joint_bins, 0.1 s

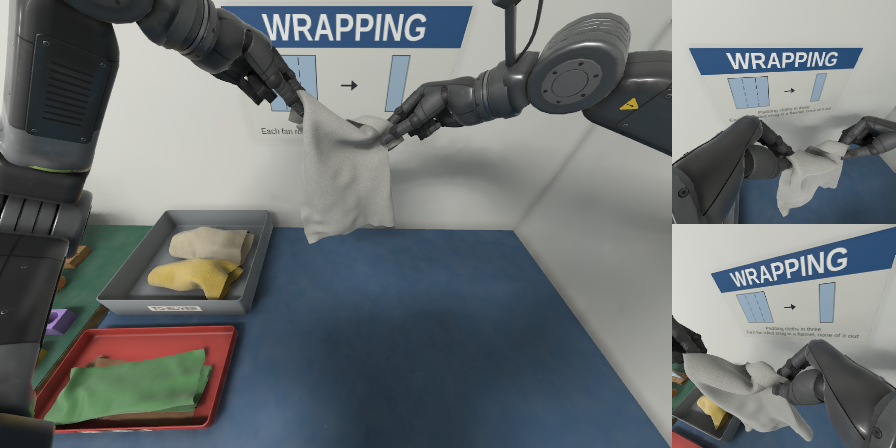R joints 115 55 -88 110 -85 48 -101, 482 -87 1227, 0 75 -66, 100 1 1, 0, tips 17 37 126, 24 51 126, 7 50 126, -10 43 56, -22 42 51. L joints 92 30 -41 105 73 -95 82, 468 54 1279, 4 -62 -78, -100 -6 0, 0, tips 14 -43 125, 25 -47 125, 6 -51 126, -10 -43 56, -22 -42 51. Torso joints 301. Base. Head 0 42. Camera 93 -1 1396, 72 0 -70, 0 -100 0

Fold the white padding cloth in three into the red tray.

122 133 125 132 124 115 131 0 128 128 128 128 128 128 128 128 128 128 128 128 128 128 128 136 121 124 119 127 124 123 0 128 128 128 128 128 128 128 128 128 128 128 128 128 128 128 128 128 128 128 128 128
